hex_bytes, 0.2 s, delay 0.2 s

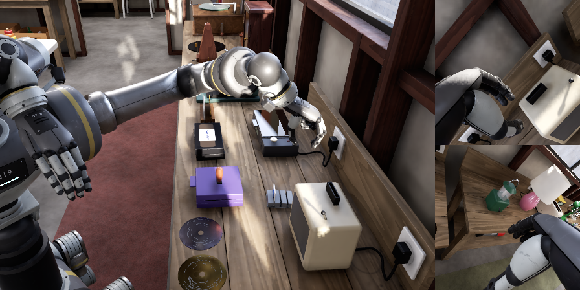R -244 360 460, 0 100 0, 75 0 -66, 81, tips 13 -10 103, 18 89 104, 3 90 105, -11 90 102, -24 88 86. L 208 448 703, 6 100 0, -99 6 10, 29, tips 13 -19 104, 20 -60 105, 5 -61 105, -8 -34 56, -18 -33 50. Camera 1601, 0 55 84, 100 -1 0

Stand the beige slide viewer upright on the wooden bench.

8008008008008008000008008008008008008008008008008008008008008008008AE6CF98B8057F876AA03800800800800800800800800800800800800800800800
